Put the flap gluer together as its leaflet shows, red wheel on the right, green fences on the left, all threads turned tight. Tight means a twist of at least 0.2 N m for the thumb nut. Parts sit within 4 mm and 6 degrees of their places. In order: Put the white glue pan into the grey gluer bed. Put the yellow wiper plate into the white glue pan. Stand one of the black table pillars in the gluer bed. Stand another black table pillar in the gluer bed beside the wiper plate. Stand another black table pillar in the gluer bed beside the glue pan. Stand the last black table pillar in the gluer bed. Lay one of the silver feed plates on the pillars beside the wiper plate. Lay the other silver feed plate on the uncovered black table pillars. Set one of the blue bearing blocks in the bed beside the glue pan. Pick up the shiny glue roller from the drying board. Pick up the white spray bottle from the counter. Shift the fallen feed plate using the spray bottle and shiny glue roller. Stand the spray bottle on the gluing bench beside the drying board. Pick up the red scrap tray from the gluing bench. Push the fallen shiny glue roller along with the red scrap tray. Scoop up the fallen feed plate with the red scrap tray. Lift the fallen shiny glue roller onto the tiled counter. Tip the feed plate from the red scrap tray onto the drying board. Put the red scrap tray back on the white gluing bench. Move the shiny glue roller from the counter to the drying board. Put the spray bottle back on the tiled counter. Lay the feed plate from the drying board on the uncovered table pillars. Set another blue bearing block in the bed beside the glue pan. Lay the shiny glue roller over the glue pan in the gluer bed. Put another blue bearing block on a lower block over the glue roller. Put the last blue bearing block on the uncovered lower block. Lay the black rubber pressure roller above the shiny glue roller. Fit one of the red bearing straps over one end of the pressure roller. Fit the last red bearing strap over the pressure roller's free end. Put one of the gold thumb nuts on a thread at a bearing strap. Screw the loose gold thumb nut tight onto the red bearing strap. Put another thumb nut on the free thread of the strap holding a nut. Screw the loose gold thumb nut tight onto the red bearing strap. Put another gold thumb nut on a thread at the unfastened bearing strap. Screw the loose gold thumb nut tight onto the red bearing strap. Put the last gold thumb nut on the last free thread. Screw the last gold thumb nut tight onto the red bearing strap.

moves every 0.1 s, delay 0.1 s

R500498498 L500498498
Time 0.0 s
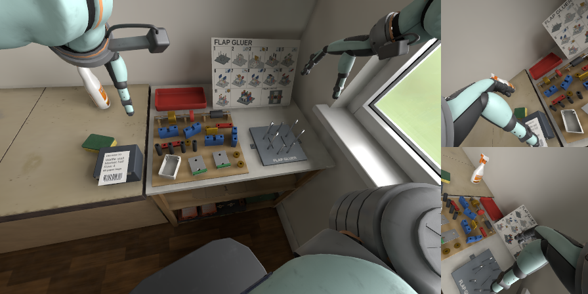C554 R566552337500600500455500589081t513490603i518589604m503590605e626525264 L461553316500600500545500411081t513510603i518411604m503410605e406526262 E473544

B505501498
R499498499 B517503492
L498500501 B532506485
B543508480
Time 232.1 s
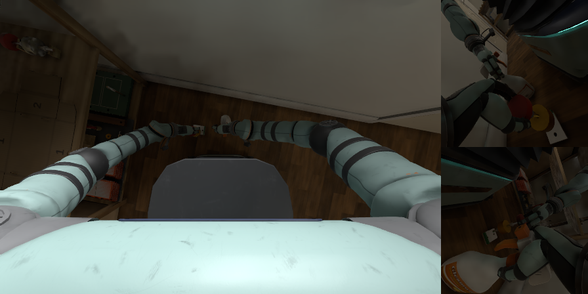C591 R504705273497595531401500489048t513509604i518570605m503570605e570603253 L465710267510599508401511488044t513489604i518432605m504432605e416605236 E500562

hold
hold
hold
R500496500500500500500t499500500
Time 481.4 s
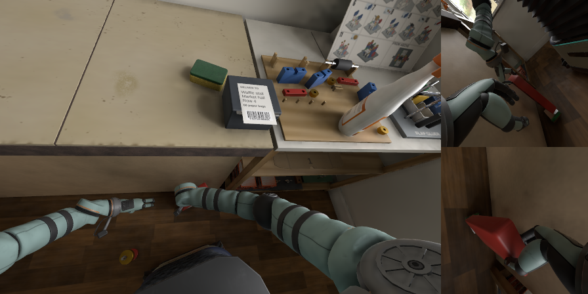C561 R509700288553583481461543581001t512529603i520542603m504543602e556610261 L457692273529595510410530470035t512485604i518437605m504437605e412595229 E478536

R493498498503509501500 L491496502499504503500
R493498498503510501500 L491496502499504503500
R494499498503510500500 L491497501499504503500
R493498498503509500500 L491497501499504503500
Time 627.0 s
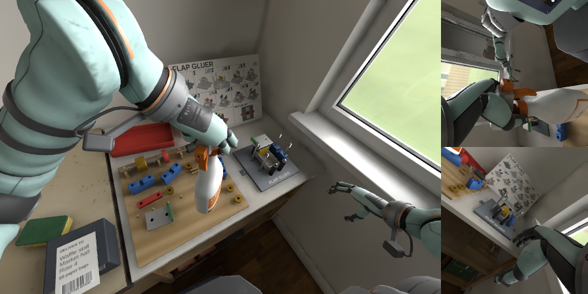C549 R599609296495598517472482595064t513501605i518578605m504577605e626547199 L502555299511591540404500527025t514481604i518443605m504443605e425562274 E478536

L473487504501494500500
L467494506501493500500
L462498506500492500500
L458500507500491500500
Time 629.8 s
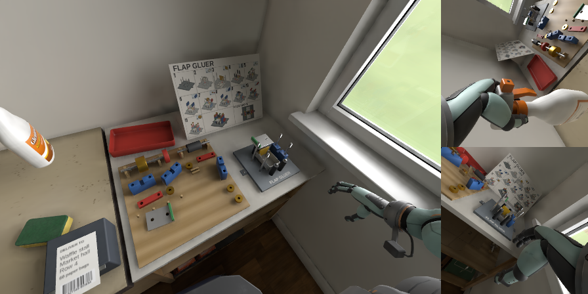C549 R599609296495598517472482595064t513501605i518578605m504577605e627546199 L375557327473591532424500435025t513481604i518443605m503443606e387560246 E478536

L467504507500492501500
L474510505500493501500
L483516504501495501500
L490520502501497501500
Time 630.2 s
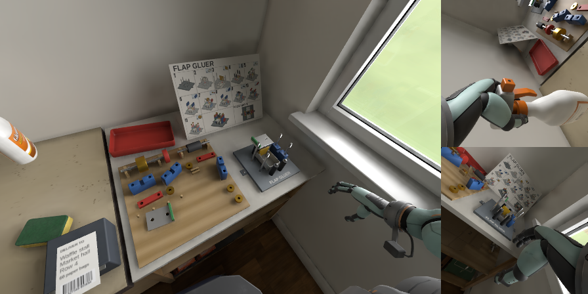C549 R599609296495598517472482595064t513501605i518578605m504577605e627546199 L359561330470591528432500426025t513481604i518443605m503443606e388554249 E478536

L496519501
L500516500
L502511499
L503506498
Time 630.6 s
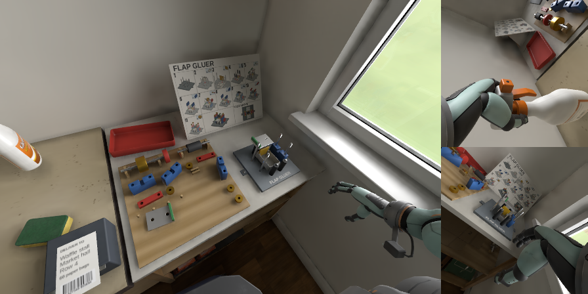C549 R599609296495598517472483595064t513501605i518578605m504577605e627546199 L355572332468591528434500425025t513481604i518443605m503443606e388559248 E478536

hold
hold
hold
hold
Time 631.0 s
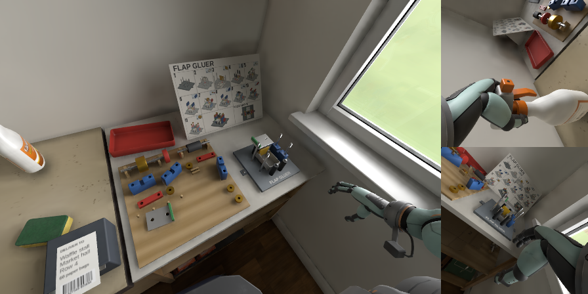C549 R599609296495598517472483595064t513501605i518578605m504577605e627546199 L355574332468591528434500425025t513481604i518443605m503443606e388561247 E478536

hold
L503495498
L503494498
hold
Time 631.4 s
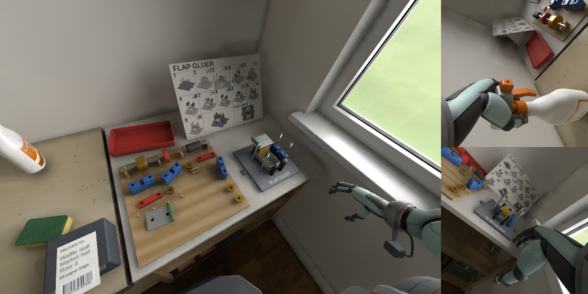C549 R599609296495598517472483595064t513501605i518578605m504577605e627546199 L356574332468591528434500425025t513481604i518443605m503443606e388561247 E478536

hold
hold
L502499499
L502502499
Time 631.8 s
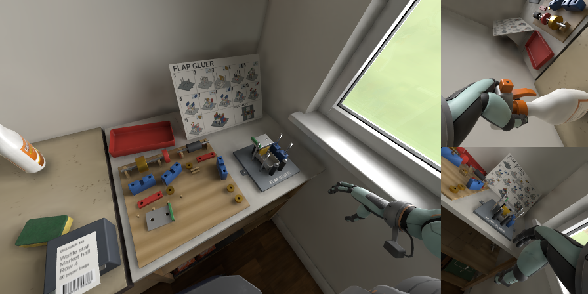C549 R599609296495598517472483595064t513501605i518578605m504577605e627546199 L356574332468591528434500425025t513481604i518443605m503443606e388561247 E478536

L502503498
L502503498
L501503498
L501503498
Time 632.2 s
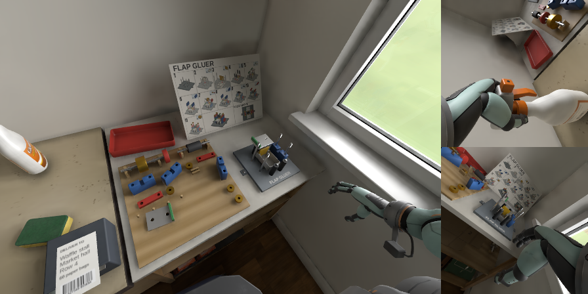C549 R599609296495598517472483595064t513501605i518578605m504577605e627546199 L356577332468591528434500425025t513481604i518443605m503443606e388563247 E478536

L502501498
L502500499
L502499499
L502499498
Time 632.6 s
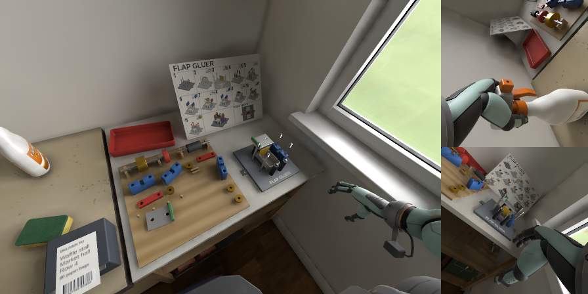C549 R599609296495598517472483595064t513501605i518578605m504577605e627546199 L356580332468591528434500425025t513481604i518443605m503443606e388564246 E478536

hold
hold
L501496498i499521493m501513494
hold
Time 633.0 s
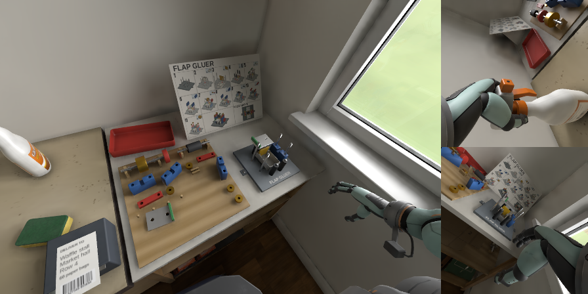C549 R599609296495598517472483595064t513501605i518578605m504577605e627546199 L356581332468591528434500425025t513481604i518443605m503443606e389565246 E478536

hold
L502498498
L502499498
L501499498
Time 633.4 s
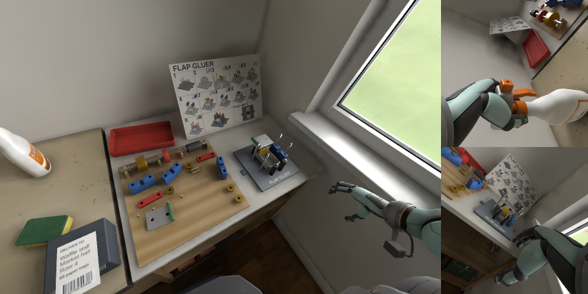C549 R599609296495598517472482595064t513501605i518578605m504577605e627547199 L356581332468591528434500425025t513481604i517443605m504443606e388565246 E478536

hold
L501499499500499500500
hold
hold
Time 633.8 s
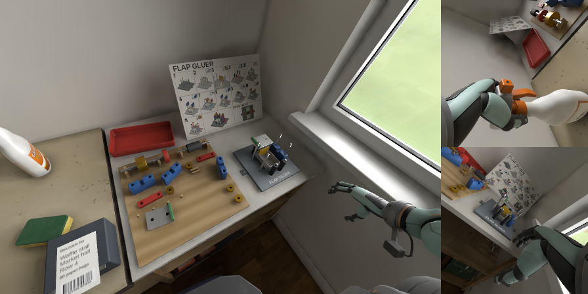C549 R599609296495598517472483595064t513501605i518578605m504577605e627547200 L356581332468591528435500424025t512481604i517443605m503443605e388566246 E478536

L500497499
Lt502475492i500516495m500510496
Lt501491498i500506499m500503499
Lt500501500i500499500m500499500
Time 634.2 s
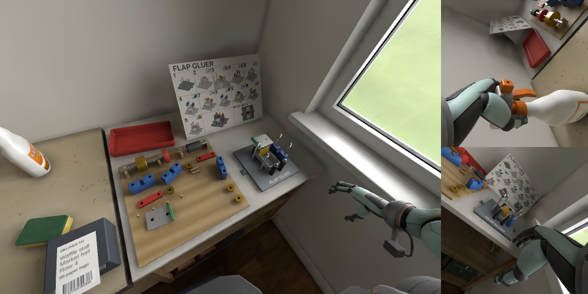C549 R599609296495598517472483595064t513501605i518578605m504577605e627547200 L356581332468591528435500424026t512481604i518443605m503443606e388565246 E478536

Lt500501500
Lt500501500i499498500m500498500
Lt500501500i500498500m500498500
Lt500504500i500495500m500494500
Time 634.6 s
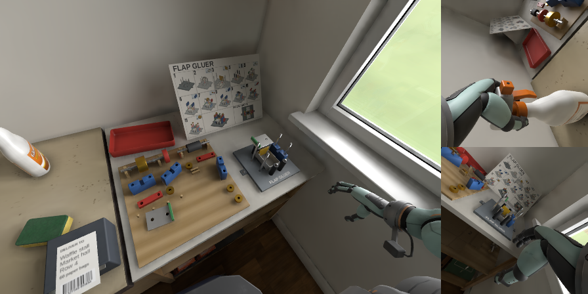C549 R599609296495598517472482595064t513501605i518578605m504577605e627547200 L356581332468591528435500424031t511484605i517441606m503440606e388565246 E478536

Lt501504500m500495500
Lt501502500m500497500
Lt502500500
Lt501502500i500498500m500498500
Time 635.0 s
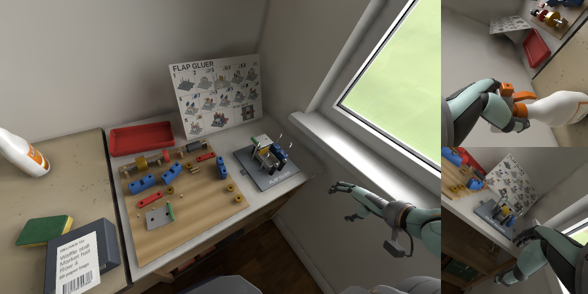C549 R599609296495598517472482595064t513501605i518578605m504577605e627547200 L356581332468591528435500424039t512487605i517436606m503436606e388565246 E478536

Lt501508500i500492500m500492500
Lt501515499i500487499m500487499
Lt501516499i500488500
Lt500513499
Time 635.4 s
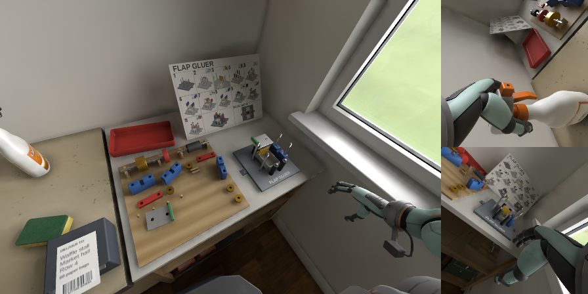C549 R599609296495598517472482595064t513501605i518578605m504577605e627547200 L356581332468591528435500424057t513497604i517427605m503427606e388565247 E478536

hold
hold
Lt500500499
Lt500498500
